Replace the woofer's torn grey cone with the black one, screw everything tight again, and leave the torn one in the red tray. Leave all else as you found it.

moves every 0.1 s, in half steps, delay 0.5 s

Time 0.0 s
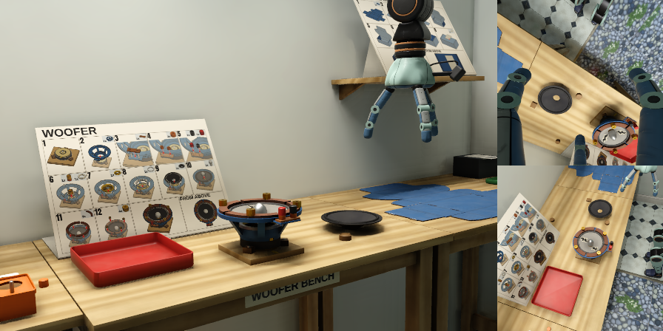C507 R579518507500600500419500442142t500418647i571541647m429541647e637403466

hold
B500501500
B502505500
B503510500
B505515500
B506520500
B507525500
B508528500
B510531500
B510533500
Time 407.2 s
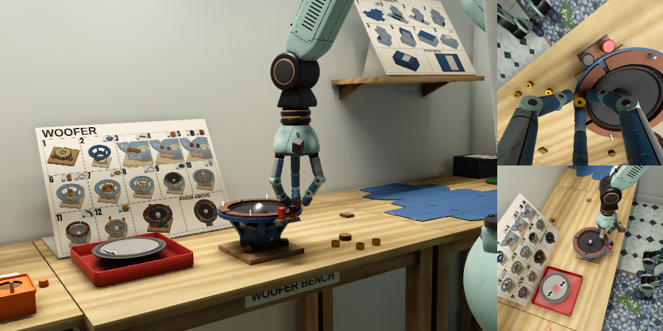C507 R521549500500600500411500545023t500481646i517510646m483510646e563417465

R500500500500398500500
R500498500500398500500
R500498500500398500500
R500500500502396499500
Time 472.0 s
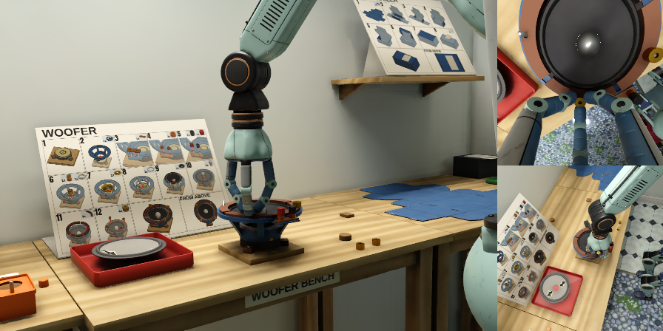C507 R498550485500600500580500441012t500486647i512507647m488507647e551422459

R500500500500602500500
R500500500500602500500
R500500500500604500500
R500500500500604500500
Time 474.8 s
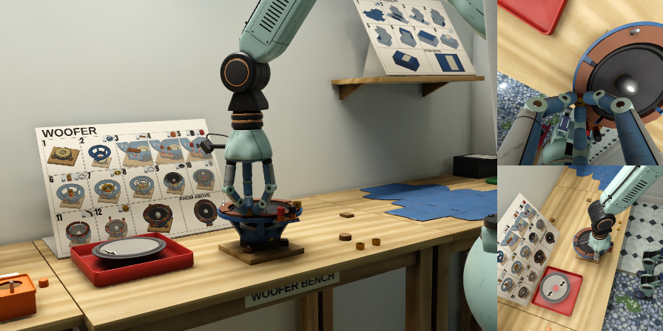C507 R498550485500600500588500548011t500486646i512507646m488507646e551422459

R499500498
hold
Rt500506497i491496496m508494496
Rt500502499i497499499m503498499
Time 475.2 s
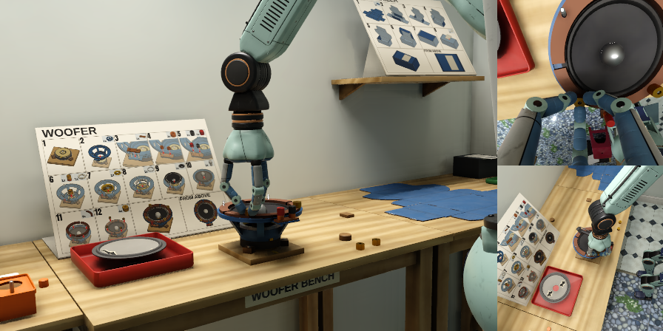C507 R498550485500600500598500479011t500486646i511507646m488507646e551422459

Rt500499500i501501500m499501500
Rt500497500i503502500m497502500
Rt500496500i503502500m496502500
hold
Ri502501500m498501500
Rt500499500
R500500500500492500500
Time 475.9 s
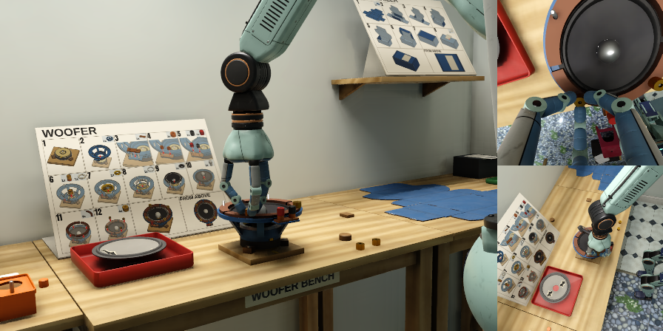C507 R497550485500600500597500475014t500485647i513508647m487508647e551422459

R500500500500454500500
R500500500500414500500
R501500502502396499500
R501500502502392499500
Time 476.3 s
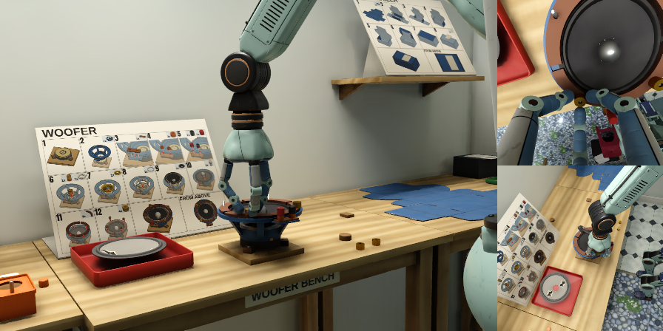C507 R497550485500600500597500475021t500481646i516509647m484509647e551422459

R500500500500392500500
R500500500500392500500
R500500500500392500500
R500500500499392498500
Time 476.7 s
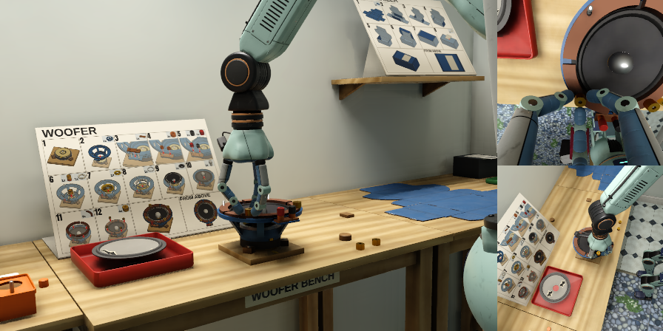C507 R498550485500600500598500519022t500481646i516510647m484509646e551422459

R500500500499392498500
R500500500500392500500
R500500500500390500500
R500500500500392500500
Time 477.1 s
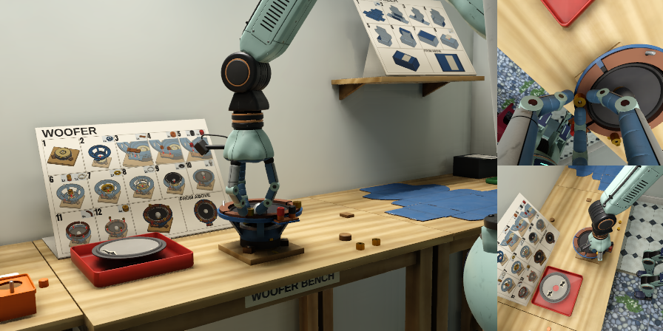C507 R498550485500600500553500585022t500481646i516510647m484509646e551422459

R500500500500392500500
R500500500500392500500
R500500500500392500500
R500500500502394499500
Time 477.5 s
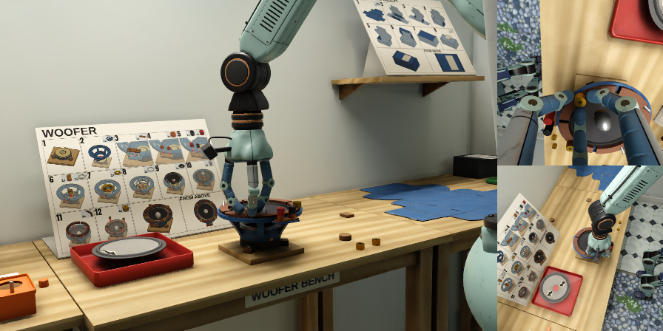C507 R498550485500600500473500596022t500481646i516510647m484509646e551422459

R500500500502390499500
R500500500500390500500
R500500500500390500500
R500500500500392500500
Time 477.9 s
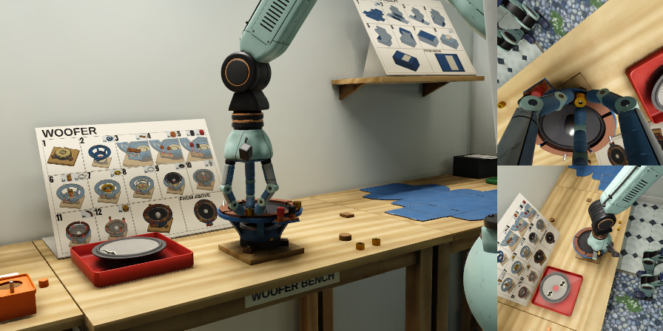C507 R498550485500600500411500545022t500481646i516510647m484509646e551422459

R500500500502392499500
R500500500502392499500
R499500498499392498500
R500500500499390498500
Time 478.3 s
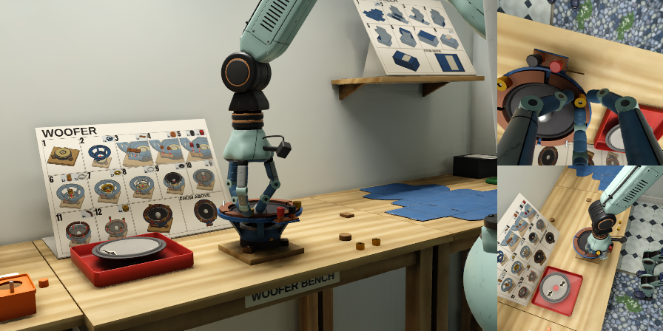C507 R498550485500600500407500464022t500481646i516510647m484509646e551422459

R500500500500392500500
R500500500501392502500
R500500500500390500500
R500500500502400499500
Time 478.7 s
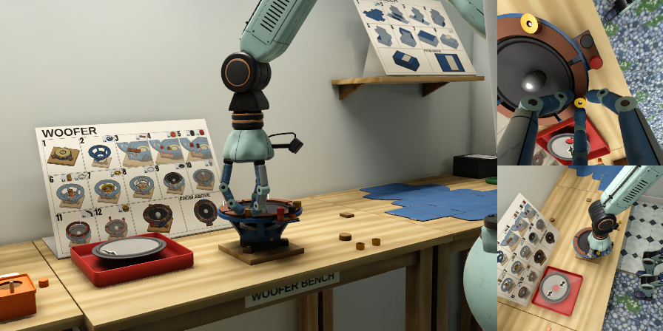C507 R498550485500600500463500407022t500481646i516510647m484509646e551422459

R500500500500440500500
R500500500500478500500
hold
hold
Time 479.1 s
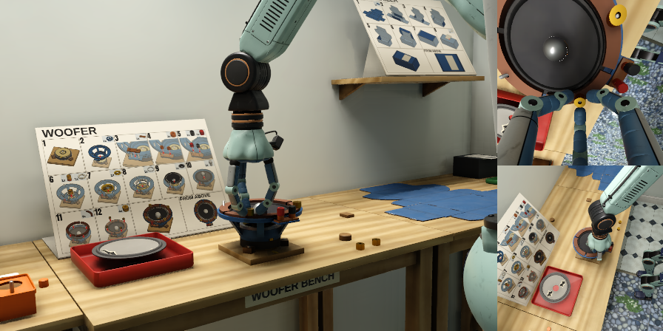C507 R498550485500600500543500410022t500481646i516510647m484509646e551422459

Rt500505500i496497500m504498500
hold
Rt500505500i496497500m504498500
Rt500499500i495497500m504497500
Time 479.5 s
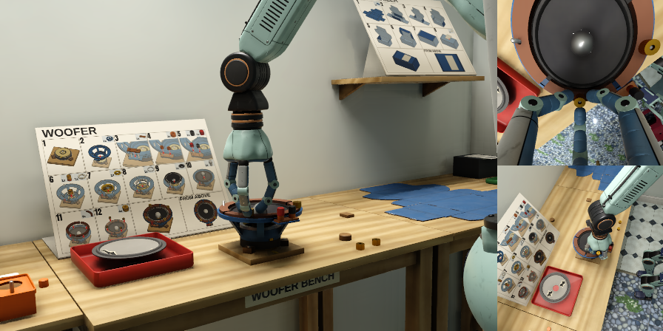C507 R498550485500600500574500432022t500481646i516510647m484509646e551422459

R500500500500508500500t500501500i499500500m501499500
R500500500500546500500t500506497i493496496m507496496
R500500500500584500500t500511495i487493492m513493492
R500500500500604500500t500514493i483491489m516490489
R500500500500606500500i483493490m515490490
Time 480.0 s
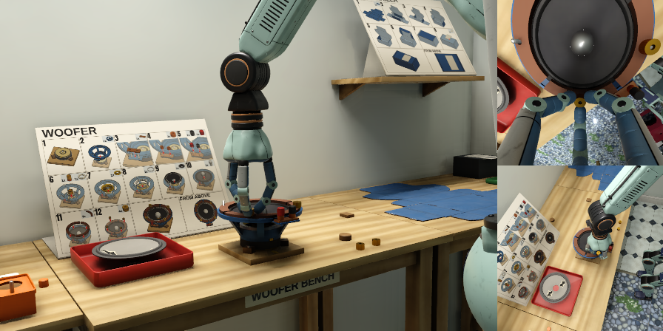C507 R498550485500600500573500432015t500485647i513507647m487508647e551422459

R500498500500608500500t500512494
R500498500501606502500i483494491m514489491
R500498500501606502500
R500500500498606501500i483495491
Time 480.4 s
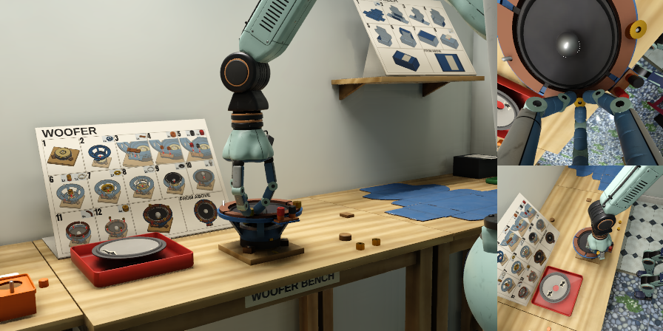C507 R498550485500600500547500412012t500486646i512505646m488508646e551422459

R500500500498608501500
R500498500500606500500
R500498500500606500500
R500500500500606500500
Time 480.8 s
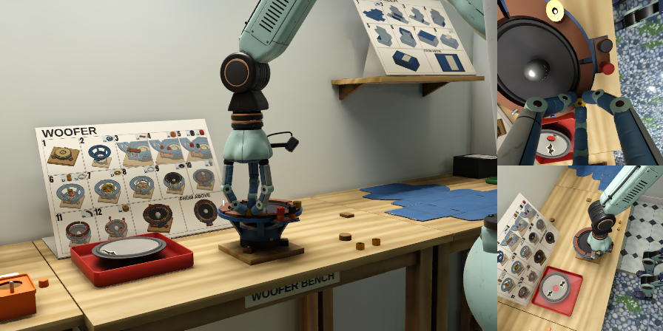C507 R498550485500600500468500405010t500487646i512505646m489508646e551422459

R500500500500608500500
R500500500498606501500
R500500500498606501500
R500498500500606500500i483496491m515489490
